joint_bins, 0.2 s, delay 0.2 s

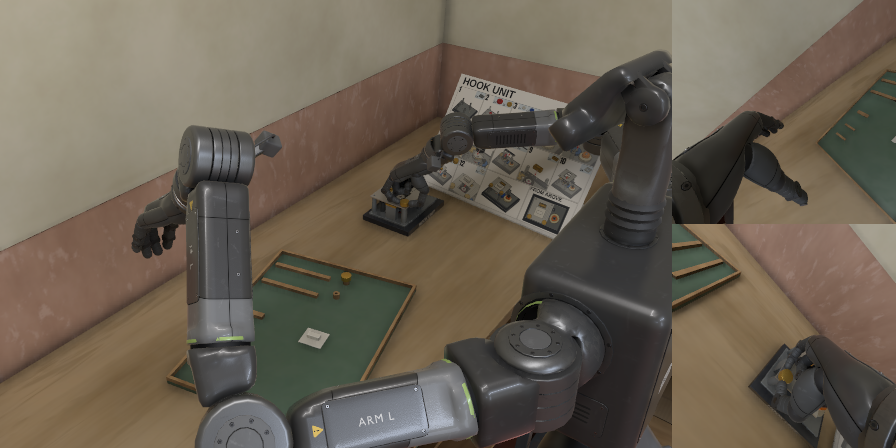R joints 90 63 -95 95 75 -50 22, 547 -323 66, -2 -1 -100, 96 27 -2, 10, tips 18 30 107, 18 65 108, 7 44 63, -9 42 56, -22 42 51. L joints 88 57 -41 101 71 -105 33, 480 333 325, 0 0 -100, -100 0 0, 96, tips 15 12 123, 21 -106 124, 4 -106 125, -13 -107 122, -28 -104 102. Torso joints 288. Base. Camera -126 750 845, 53 -65 -55, -78 -63 -1

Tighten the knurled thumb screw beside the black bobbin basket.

117 116 147 96 174 98 35 24 128 128 128 128 128 128 128 128 128 128 128 128 128 128 128 128 128 128 128 128 128 128 255 128 128 128 128 128 128 128 128 128 128 128 128 128 128 128 128 128 128 128
